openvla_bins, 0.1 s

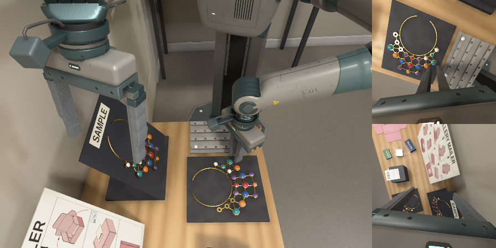R -142 30 423, -5 78 63, -92 -29 28, 128. L 154 97 749, 5 62 78, -48 -67 57, 17. Base. Camera 697, -5 -61 -79

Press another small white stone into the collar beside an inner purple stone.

128 128 128 128 128 128 255 130 123 134 130 129 130 35 128 128 128
